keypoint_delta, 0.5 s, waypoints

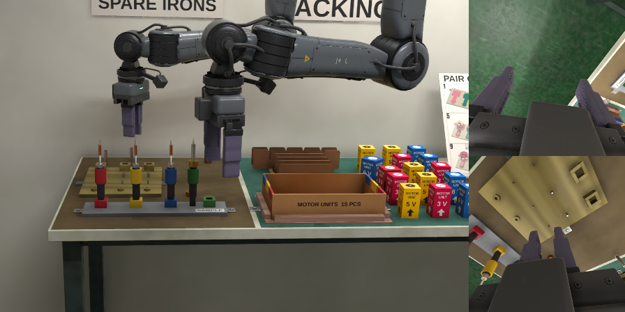R -240 387 1590, 0 100 -1, 34 0 94, 22. L -14 322 1113, 0 100 0, -33 0 94, 94. Base. Camera 528, 1 27 96, 100 -3 0

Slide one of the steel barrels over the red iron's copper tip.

R402575658499500502499500502 L500500500
